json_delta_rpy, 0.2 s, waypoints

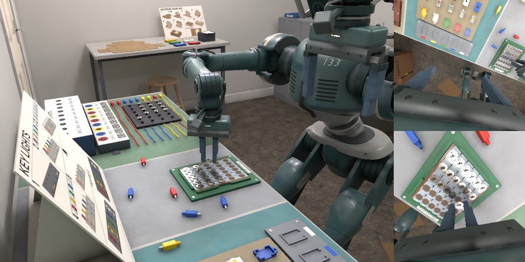R 483 -28 44, 0 -1 -100, 75 -66 1, 20. L 456 323 307, 0 0 -100, 0 -100 0, 110. Base. Camera 950 663 501, -48 -77 -41, -84 54 -3

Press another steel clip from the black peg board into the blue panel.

{"right": {"position": {"x": -0.6, "y": 2.6, "z": -11.3}, "rotation": {"roll": 0.1, "pitch": -0.1, "yaw": 0.5}, "grip": 0.00}, "left": {"position": {"x": 0.0, "y": -0.1, "z": -0.2}}, "base": {"forward": 0.7, "left": -0.1, "turn_left": 0.0}}
